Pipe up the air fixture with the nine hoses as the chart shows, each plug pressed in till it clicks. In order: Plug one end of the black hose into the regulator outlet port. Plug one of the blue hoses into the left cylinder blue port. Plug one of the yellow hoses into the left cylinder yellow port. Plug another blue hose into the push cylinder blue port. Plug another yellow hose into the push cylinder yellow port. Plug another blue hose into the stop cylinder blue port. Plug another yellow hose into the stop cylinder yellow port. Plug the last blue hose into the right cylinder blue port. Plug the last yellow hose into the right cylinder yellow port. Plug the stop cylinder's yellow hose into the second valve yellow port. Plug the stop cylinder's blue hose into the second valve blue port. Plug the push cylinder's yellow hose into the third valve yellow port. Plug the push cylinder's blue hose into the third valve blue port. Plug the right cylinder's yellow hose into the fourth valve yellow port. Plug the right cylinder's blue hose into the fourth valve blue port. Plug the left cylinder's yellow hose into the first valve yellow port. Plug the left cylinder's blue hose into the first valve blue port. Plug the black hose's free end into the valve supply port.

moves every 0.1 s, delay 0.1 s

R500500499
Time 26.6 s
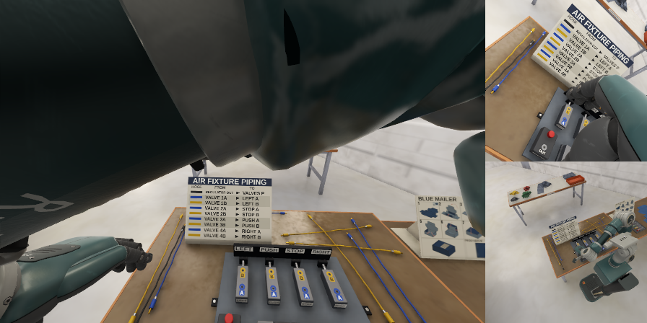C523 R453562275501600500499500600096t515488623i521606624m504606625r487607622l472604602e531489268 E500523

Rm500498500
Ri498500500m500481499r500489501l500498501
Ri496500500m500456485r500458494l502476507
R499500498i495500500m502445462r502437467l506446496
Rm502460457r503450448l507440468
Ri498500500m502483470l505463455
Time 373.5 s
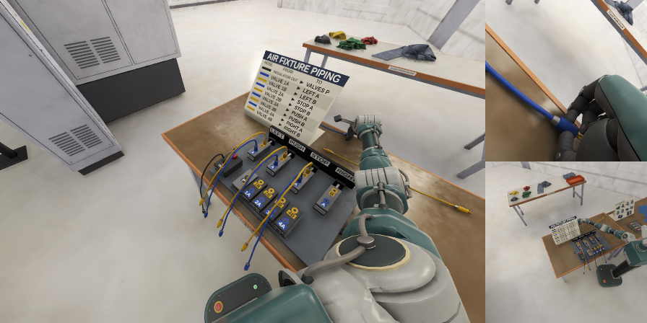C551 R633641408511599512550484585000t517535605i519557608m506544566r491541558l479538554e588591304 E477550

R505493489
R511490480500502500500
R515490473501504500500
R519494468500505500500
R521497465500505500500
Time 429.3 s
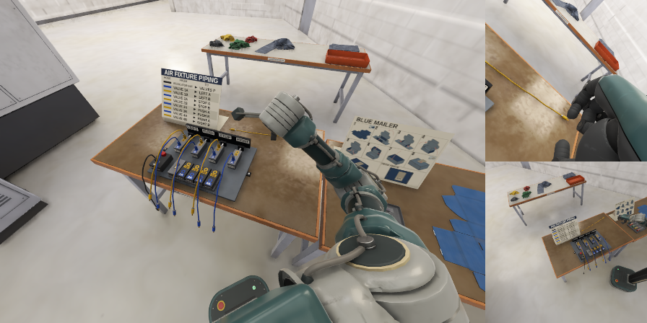C551 R525590358512597523517475595015t517526607i517568607m506543574r490540566l479539559e579599305 E477550

B505504494
B509495501
B519492502
B531492500
B540491500
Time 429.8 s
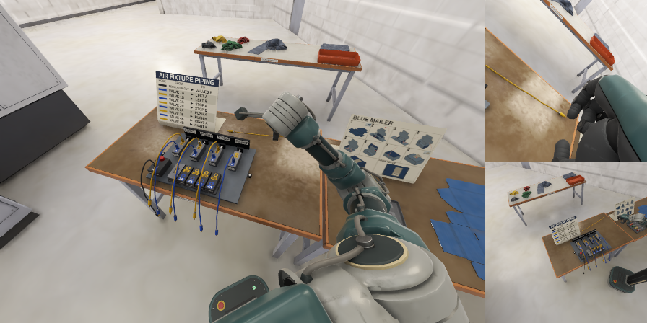C550 R527590359511597523517475595015t517526607i517568607m506543574r490540566l479539559e579599305 E477550

B546491500
B548490500
B548490500
B546490500
B541490500
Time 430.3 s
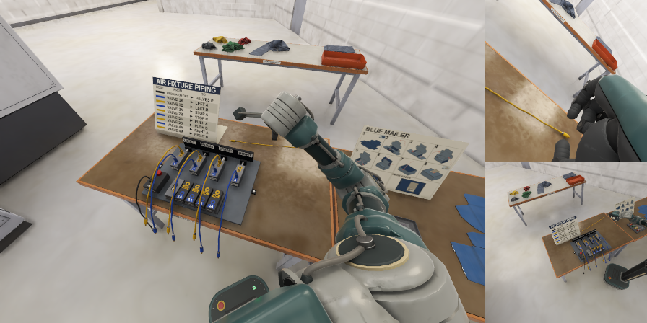C551 R526590358512597523517475595015t517526607i517568607m506543574r490540566l479539559e580599304 E477550

B534492500
B525494500
B514497500
hold
hold
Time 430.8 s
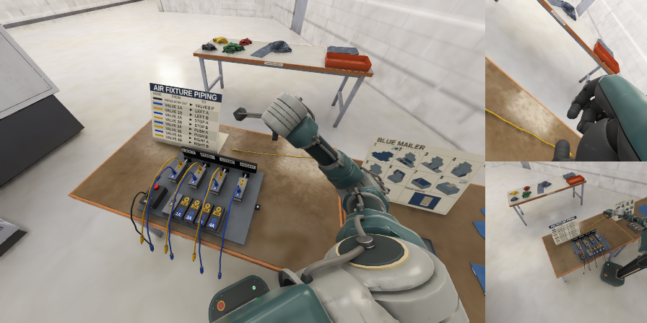C551 R526590357512597523517476595015t517526607i517568607m506543574r490540566l479539559e580598302 E477550

hold
hold
hold
hold
hold
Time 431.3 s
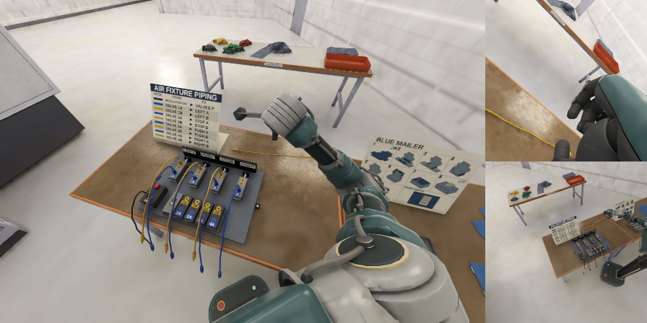C551 R526590358512597523517475595015t517526607i517568607m506543574r490540566l479539559e580599304 E477550

hold
hold
hold
R515508509499498499500
R532517519497497499500
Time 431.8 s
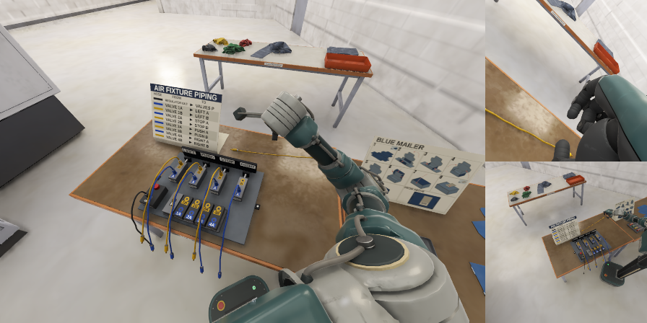C551 R526590358511597523517475595015t517526607i517568607m506543574r490540566l479539559e580599304 E477550

R541521523497497499500
R540520523497496498500
R538520523497496498500
R537520523498497498500
R537520523498497498500
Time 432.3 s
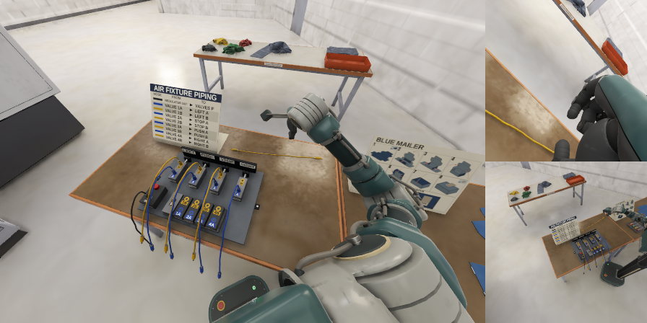C551 R545601370513598517510481598015t517525607i517568607m506543574r490540566l479539559e594596292 E477550

R538520523498496499500
R539520523498496499500
R539521523497497498500
R538520523497497498500
R538520523498496498500
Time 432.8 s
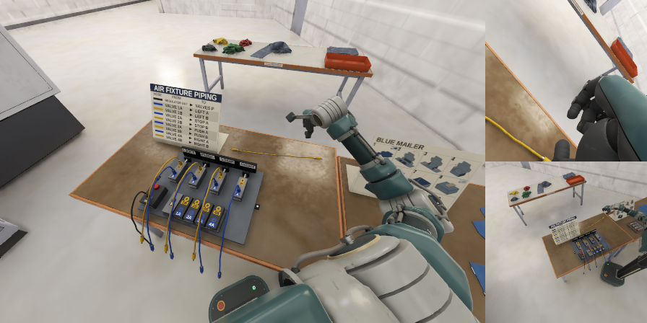C551 R566613384515598512504487599015t517525607i517568607m506543574r490540566l479539559e600593286 E477550

R538520523498496498500
R538521522497497498500
R537523521497498497500
R536526519497499496500
R531532511497501493500
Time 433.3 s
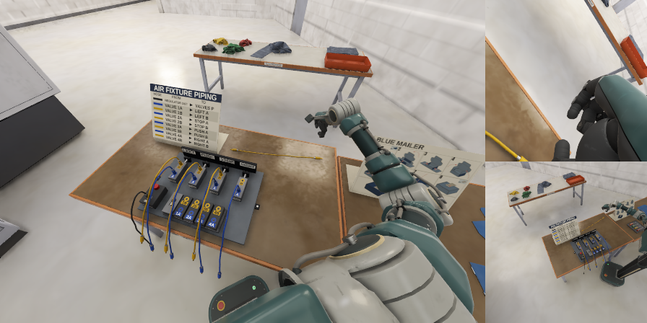C551 R587625397517598507497493600015t517525607i517568607m506543574r490540566l479539559e599591289 E477550

R525539503497504490500
R517544496497506487500
R512545492497507485500
R509543490498508484500
R507540492498507483500
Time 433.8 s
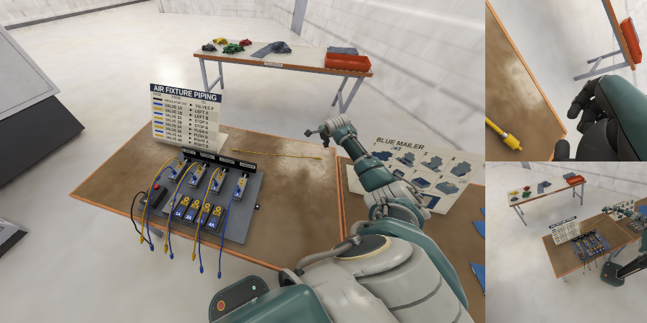C551 R600646399536593499504500600015t517525607i517568607m506543574r490540566l479539559e593596292 E477550

R506537494498505482500
R505532496498504483500
R502518498499503490500
R499505498500501496500
hold
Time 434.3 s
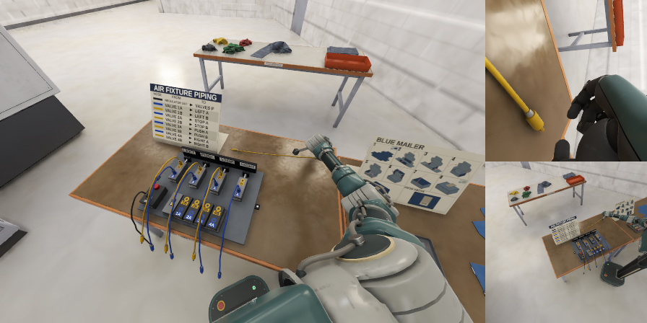C551 R605663396559580492513500599015t517525607i517568607m506543574r490540566l479539559e583604295 E477550

R499499498
hold
R498500499500500499500
R496503500500499495500
R495506502500498490500
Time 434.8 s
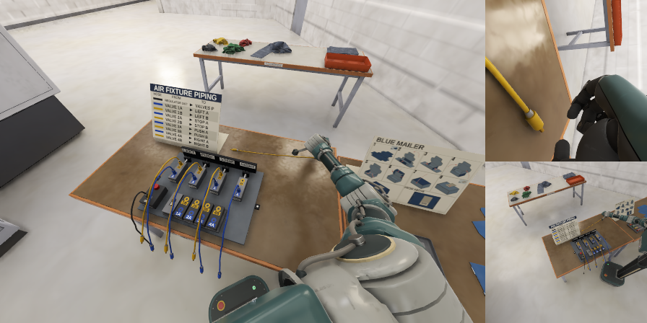C551 R605663397560579492513500599015t517525607i517568607m506543574r490540566l479539559e583604295 E477550

R494513503500498489500
R494517502500498490500
R496512500500498494500
R499503499
R500499498501500499500
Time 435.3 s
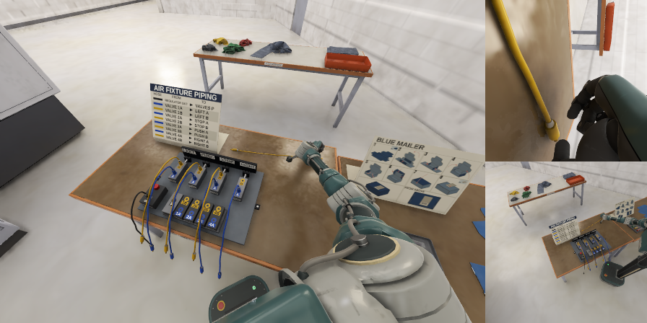C551 R603669398572569494510498600015t517525607i517568607m506543574r490540566l479539559e576607298 E477550

R500499498
hold
R499500499
R501507498
R502513498
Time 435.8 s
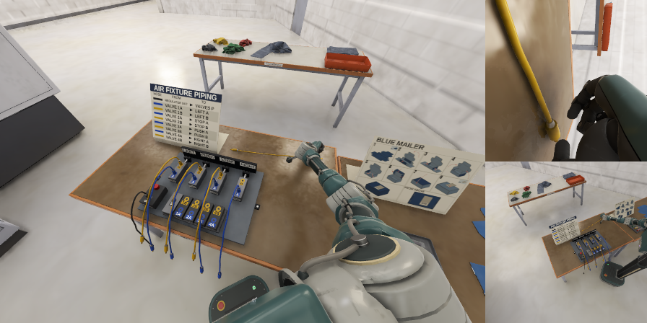C551 R603670399573568495510497599015t517525607i517568607m506543574r490540566l479539559e575608299 E477550

R501512499
R500507499500500500500
R500503498t501500500
hold
hold
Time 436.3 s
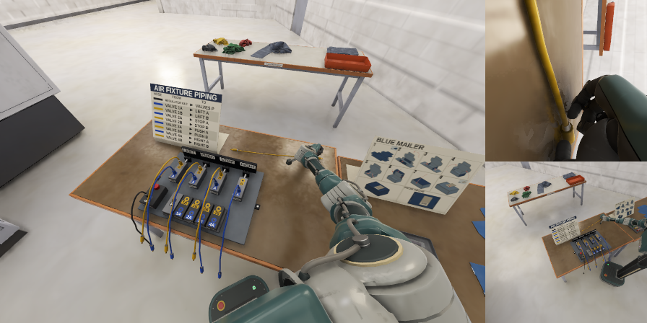C551 R604674399573568495510497599015t515526606i517568607m506543574r490540566l479539559e572608301 E477550

Rt502505500i500495500
R500503498
hold
Ri501496501
R499503496i500496501
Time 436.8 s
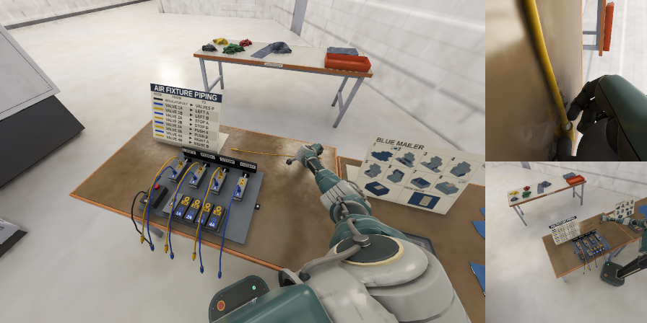C551 R604674400573568495510497599009t516530606i517565607m506543574r490540566l479539559e572608301 E477550

Rt501502501i500495501
Rt501503501i501495500
Ri501494500
R500503496t501503500i501494499
Ri501494500
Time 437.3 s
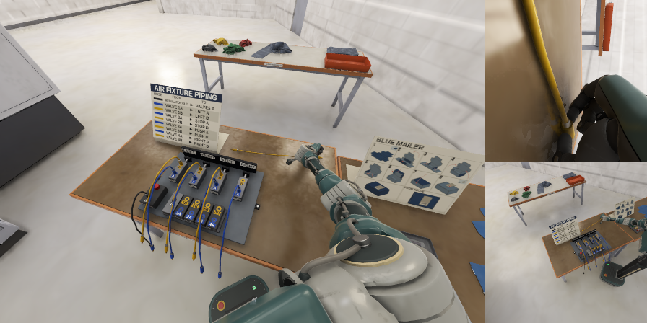C551 R604674400573568495510497599004t517533606i518561608m506543574r490540566l479539559e572608301 E477550

R500502496t501498500i500499500
Rt502507496i502491495m500500498r500500499l500500499
R500502496t503517490i504483489m500500497r500500497l501500497
Rt504523485i505478484m500500497
Ri505478485m500500497r500500497l501501497
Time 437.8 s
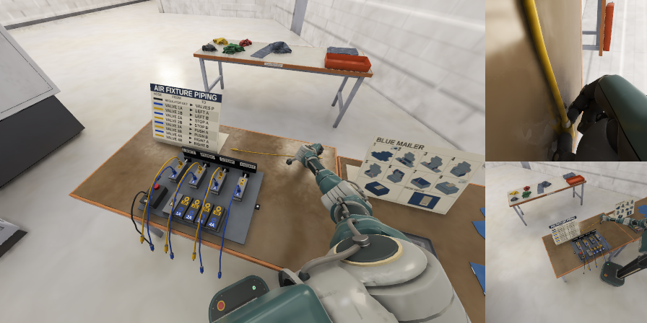C551 R604674399573568495510497599002t517534606i518559607m506543572r490540564l479539558e572608300 E477550

Rt503523485i505477484m500500497r500500497l501501497
Rm500500497l502497501
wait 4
Rt504523485
hold
hold
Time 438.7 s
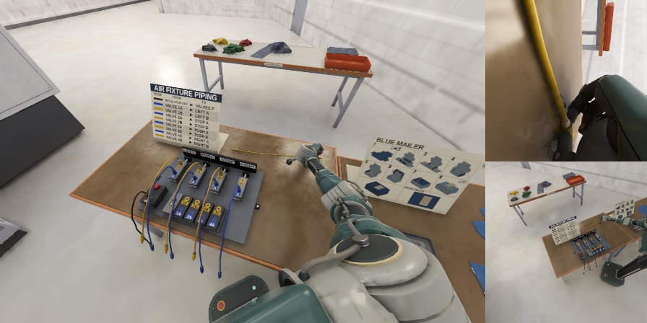C551 R604674399573568495510497599002t517535606i519560608m506543568r490540561l480536557e573608301 E477550

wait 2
R501492497499500501500
R502482496499500502500
R503468497503500503500
R500461496508501503500
R498461497513502503500e524492486
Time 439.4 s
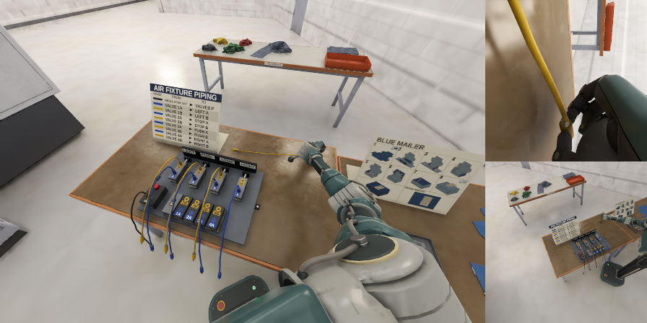C551 R605667398571570495510497599002t518535606i519560608m506543568r490540561l480536557e578607297 E477550

R495465498516502503500
R495468499517502502500
R494470500517502502500
R494471499517502502500
R494471499517502502500
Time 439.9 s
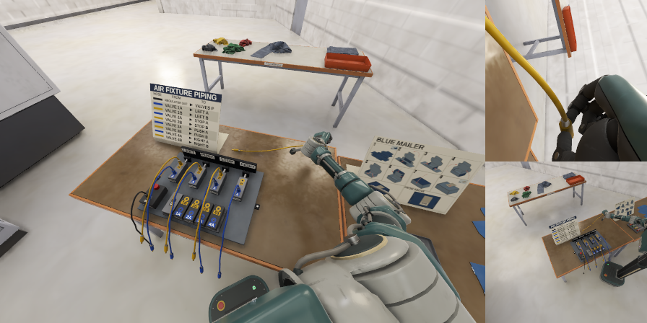C551 R603649399567573514514470594002t518535606i519560608m506543568r490540561l480536557e588605289 E477550

R495471499518502501500
R494472499518503501500
R493475499517503500500
R493476499517504500500
R493477499517504499500
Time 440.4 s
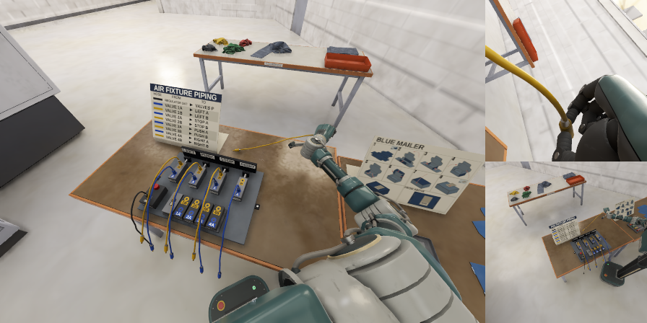C551 R600634400566567534519441579002t518535606i519560608m506543568r490540561l480536557e590607284 E477550

R494476499517504499500
R493477499517505499500e492505503
R493477499517505499500
R493478499517504499500
R493478499517504500500
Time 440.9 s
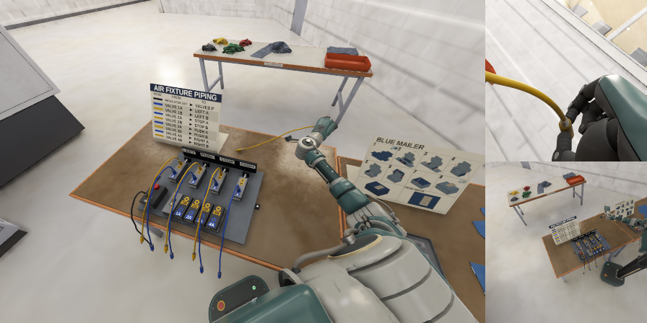C551 R596621400570553548524420554002t518535606i519559608m506543568r490540561l480536557e586610285 E477550

R494477499517505500500
R493476499517505499500
R492472500517504500500
R490467500517503501500
R488459500514500502500
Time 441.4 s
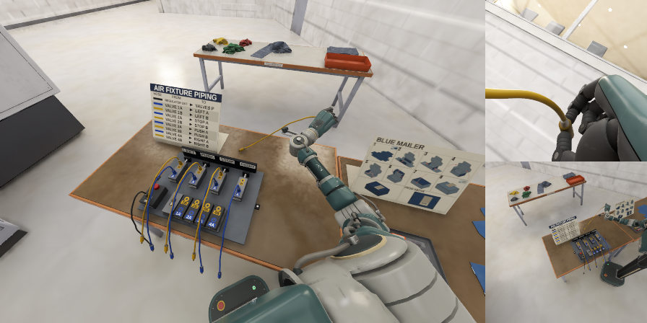C551 R593608401574537556528407525002t518535606i519559608m506543568r490540561l480536557e580613288 E477550

R486454500511497503500e501492509
R486451500508495504500
R486451500506494505500
R486451500505494505500
R485451500505494505500
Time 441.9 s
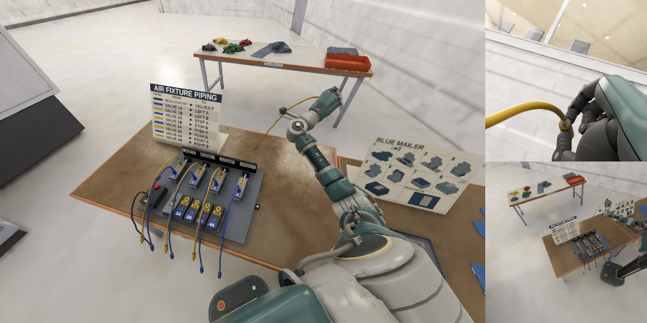C551 R586584402568530566534406508002t518535606i519559608m506543568r490540561l480536557e579610293 E477550

R482453498505493505500e500490512
R476456495504492505500
R469465490503491504500
R461475484502490503500
R456485481501489502500e495504500
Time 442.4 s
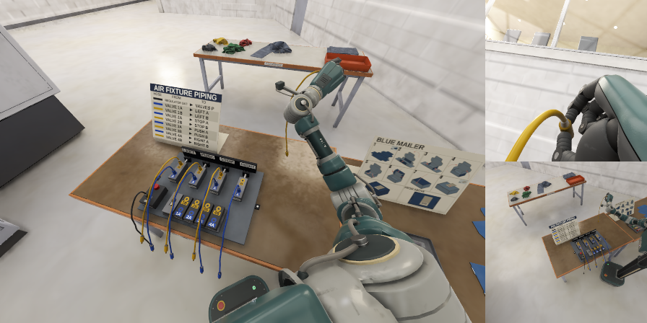C551 R574561401556531577541409507002t518535606i519559608m506543568r490540561l480536557e577607299 E477550

R455490479500490501500e494505499
R456493478500490501500e491506500
R455494479500490502500e488507501
R455493479500490502500e486506503
R455493479500490502500e484506504
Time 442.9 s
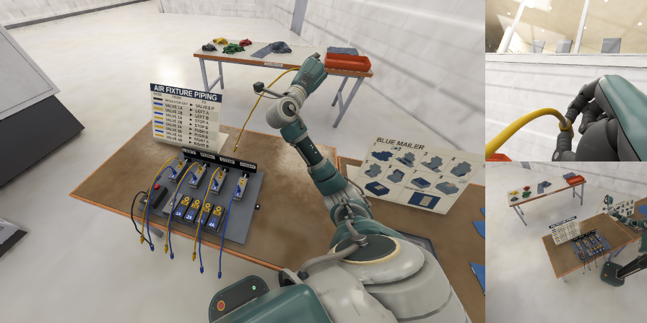C551 R550555391539532586542410515002t518535606i519559608m506543568r490540561l480536557e572610299 E477550

R455493478500490502500e483506504
R455493478500490501500e481505505
R455493478500490501500e479505506
R455494479500490502500e477504506
R455493479500490502500e475503506
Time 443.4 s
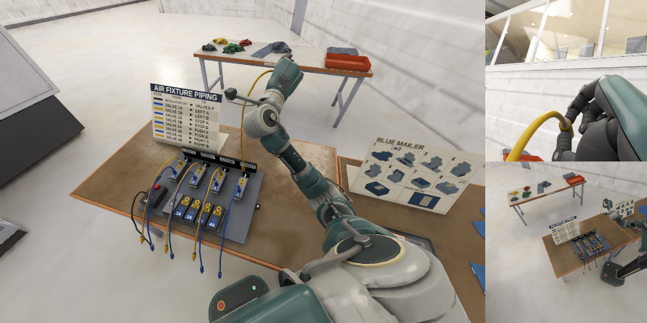C551 R526552380522533592541412522002t518535606i519559608m506543568r490540561l480536557e562613302 E477550

R455493479499490501500e474503506
R455493478499490501500e472502506
R455494478500490502500e471502505
R455493478500490502500e471501505
R455494479500490502500e470500504
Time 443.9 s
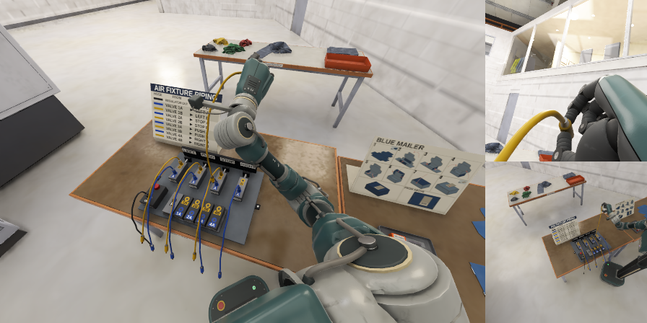C551 R501548369503534594539413530002t518535606i519559608m506543568r490540561l480536557e546615305 E477550

R455494479500490502500e470499503
R455493479500490501500e469498502
R455493479499490501500e469497501
R455493479499490502500e474491506
R456493478500490502500e484481516
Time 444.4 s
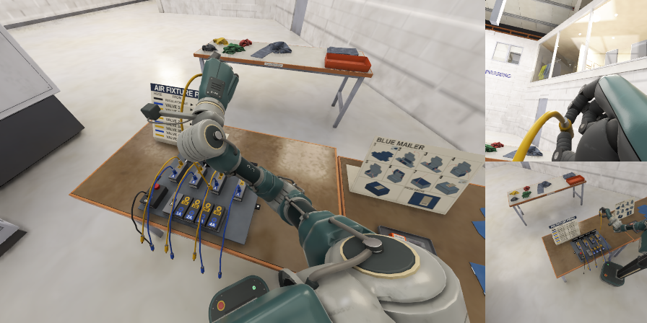C551 R477545358485535593535414538002t518535606i519559608m506543568r490540561l480536557e529614306 E477550

R457494479500490502500e486479517
R460495481500491501500e480486508
R463495482499491501500e476493500
R468495484499492501500e478496497
R474495486500494501500e483497497
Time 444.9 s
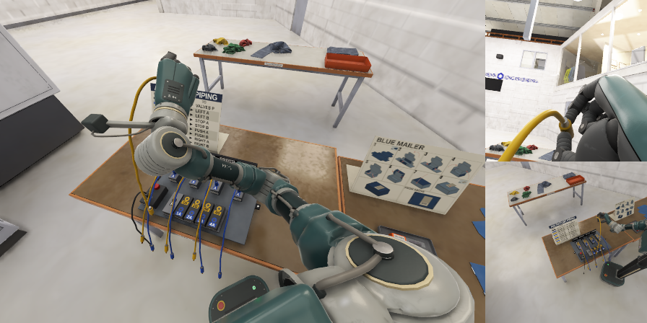C551 R454542347469534589530415544002t518535606i519559608m506543568r490540561l480536557e518606311 E477550

R480496490500496501500e487497498
R485498492500497501500
R490499494500497501500
R494499496
hold
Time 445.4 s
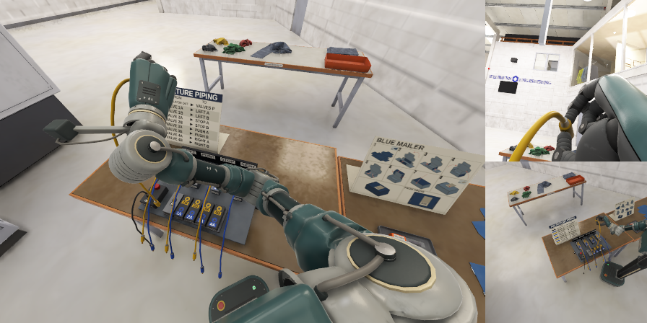C551 R444541343462534586528416546002t518535606i519559608m506543568r490540561l480536557e512605310 E477550

R499499498
hold
hold
hold
hold
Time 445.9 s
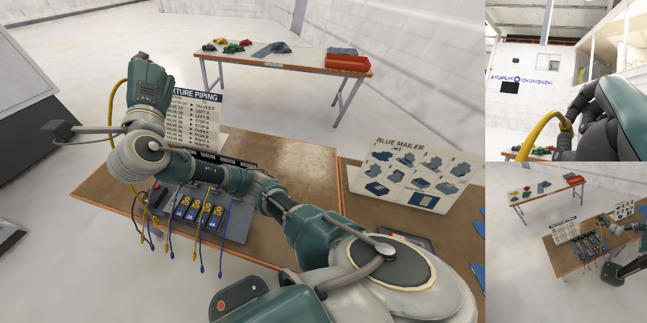C551 R444540342461534586528416546002t518535606i519559608m506543568r490540561l480536557e511605310 E477550

R500500498
hold
R500500498
hold
hold
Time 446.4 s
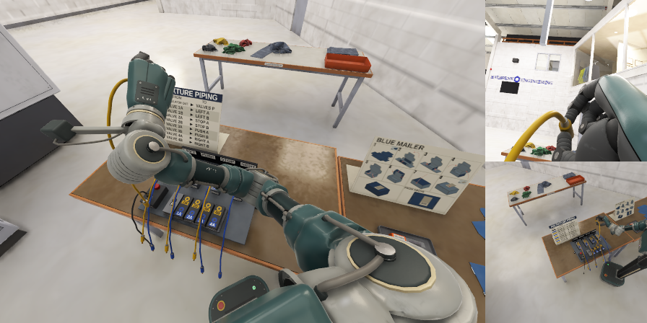C551 R444541342461534586528416546002t518535606i519559608m506543568r490540561l480536557e511605310 E477550

hold
hold
hold
hold
B495503495
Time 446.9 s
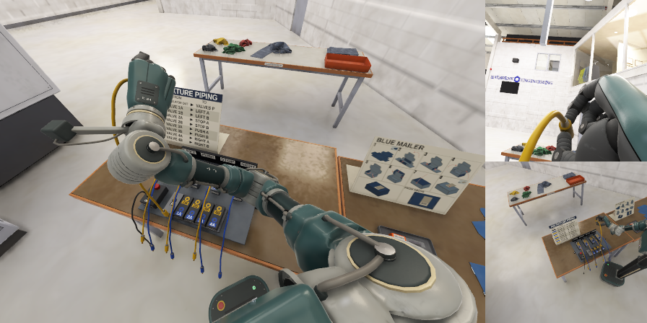C551 R444541342461534586528416546002t518535606i519559608m506543568r490540561l480536557e511605310 E477550

B485510484
B472518469
B462526457
B455531449
B452533446
